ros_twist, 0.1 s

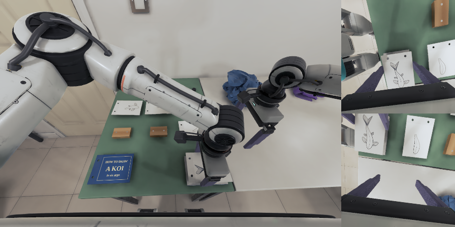R 412 -282 88, 0 0 -100, 100 4 0, 128. L 283 -108 57, 1 -1 -100, 100 3 1, 104. Base. Head 0 50. Camera 147 0 509, 64 0 -77, 0 -100 0

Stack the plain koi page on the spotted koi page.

right_twist: {linear: {x: 0.000, y: 0.000, z: 0.000}, angular: {x: 0.00, y: 0.00, z: 0.00}}
right_gripper: {position: 0.128}
left_twist: {linear: {x: -0.001, y: 0.007, z: -0.035}, angular: {x: 0.00, y: 0.00, z: 0.00}}
left_gripper: {position: 0.093}
cmd_vel: {linear: {x: 0.000, y: 0.000}, angular: {z: 0.00}}
head: {pan: 0.00, tilt: 0.00}
